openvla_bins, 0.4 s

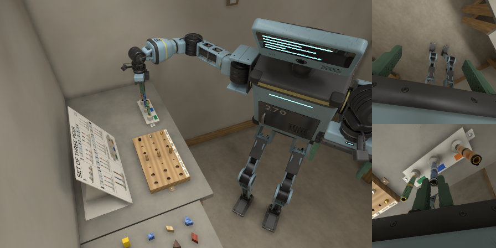R -234 -183 1416, 3 73 68, -1 -68 73, 15. L 408 110 712, 2 73 69, -85 -35 39, 110. Base. Camera 988, -2 -73 -68

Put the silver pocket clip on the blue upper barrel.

128 131 131 128 128 128 27 128 128 128 128 128 128 255 128 128 128
